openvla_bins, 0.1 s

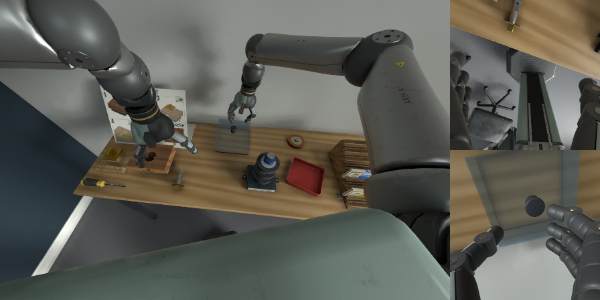R 72 -152 722, -12 54 83, -97 -24 1, 50, tips 0 -35 145, 23 33 147, 0 33 147, -23 33 147. L -167 10 439, 0 58 82, 98 -14 10, 126, tips 0 76 145, 23 -74 147, 0 -74 147, -23 -74 147. Base. Camera 677, 0 -57 -82

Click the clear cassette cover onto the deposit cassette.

121 130 135 128 127 124 101 128 128 128 128 128 128 128 128 128 128 128 128 128 128 128 128 128 128 255 128 128 128 128 128 128 128 128 128 128 128 128 128 128 128
